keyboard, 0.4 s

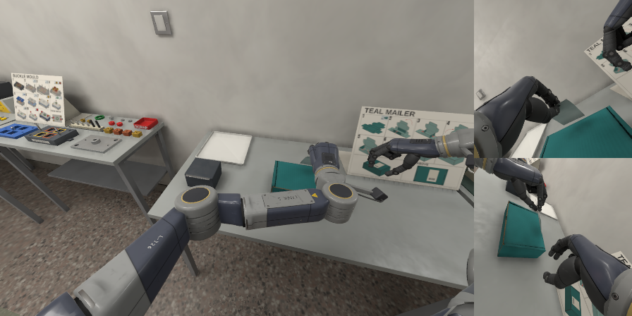R 474 370 410, -15 98 15, -69 -21 69, 36, tips 15 22 124, 23 72 125, 6 73 125, -10 40 66, -22 39 60. L 281 354 443, 17 67 73, -15 75 -65, 0, tips 15 -39 124, 23 -50 126, 7 -51 125, -10 -43 56, -22 -42 51. Base. Head -2 38. Camera 539, 0 62 78, 100 0 0

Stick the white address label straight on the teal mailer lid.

R> a3 w1 L> f14 w1 k1 e1 l2
